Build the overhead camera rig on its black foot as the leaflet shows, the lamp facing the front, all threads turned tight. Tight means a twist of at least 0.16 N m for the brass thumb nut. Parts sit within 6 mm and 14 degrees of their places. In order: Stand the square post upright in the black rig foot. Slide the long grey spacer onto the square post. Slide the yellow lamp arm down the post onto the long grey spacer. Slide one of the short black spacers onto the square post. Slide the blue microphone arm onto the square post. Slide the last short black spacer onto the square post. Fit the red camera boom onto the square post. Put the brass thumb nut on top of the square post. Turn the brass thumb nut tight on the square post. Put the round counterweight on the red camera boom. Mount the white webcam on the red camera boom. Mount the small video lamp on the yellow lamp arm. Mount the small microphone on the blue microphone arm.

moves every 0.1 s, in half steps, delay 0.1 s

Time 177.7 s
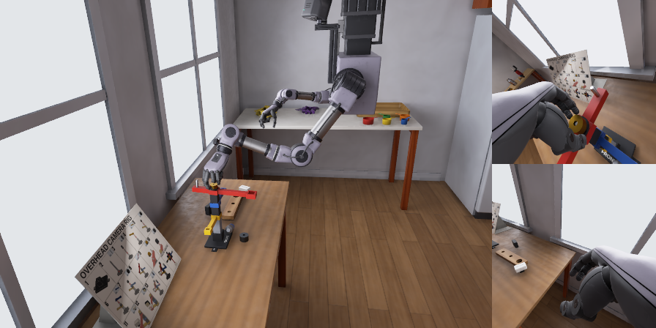C522 R527650764499588453400500503048t515516624i523578626m505579625r489540566l473538559e633614783 L456654570499600501557499582038t515480625i523427626m505427625r489460566l473463559e548633593

L498500504497380496500t500494500i499507500m500506500
L499500502497390496500t500491500i499510500m500509500
L502498501499416497500t500489500i499507500m500510500
L502498501501452498500t500500499i500502500m500505500
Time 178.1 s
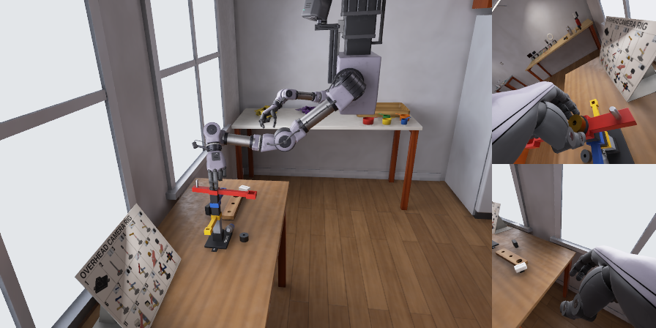C522 R526650764499588453400500503048t515516624i523578626m505579625r489540566l473538559e633614783 L456654570499600500478500598028t515475625i522433626m505432625r489460566l473463559e532617603

L503500499501500498500t502492498i500505498m500503498
L502500501501542498500t503482494i499509497m500508496r500500497l500499498
L502502501500582500500t503472490i499513495m500511494l500500497
L502500501500606500500t502472490i499513496m500513494r500500497
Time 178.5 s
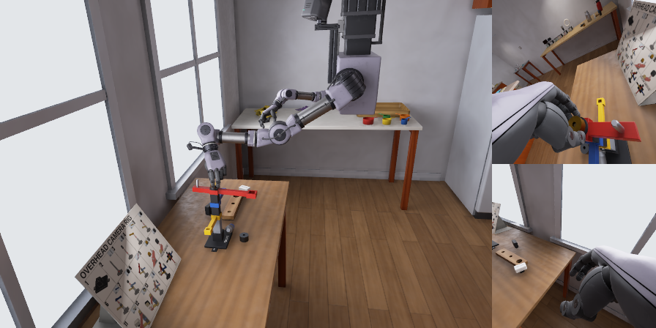C522 R526650764499588453400500503048t515516624i523578626m505579625r489540566l473538559e633614783 L456654570500600501471499596024t516474624i522436625m505434626r489460565l473462559e530614603

L501500498500618500500t501477493m500511496r500500497l500500498
L501500498500618500500t501475492m500512495r500500497l500500498
L501500498499618502500t501474491i499514496l500500498
L500500500499618502500r500499497l500500498
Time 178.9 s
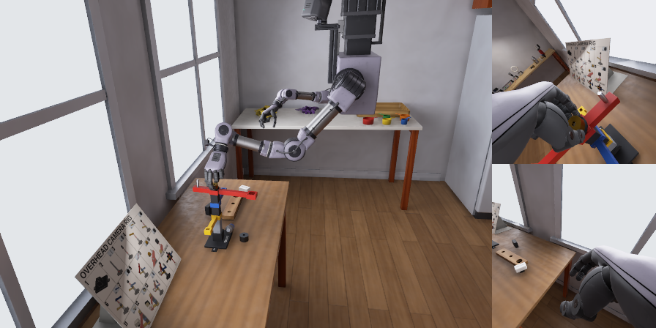C522 R526650764499588453400500503048t515516624i523578626m505579625r489540566l473538559e633614783 L456654570501600501546499589022t515472624i522436625m505435625r489460561l473462555e545631596

L500500500500618500500l500499498
L500500500502620501500
L501500498503618499500m500513495r500499498l500499498
L501500498503618499500
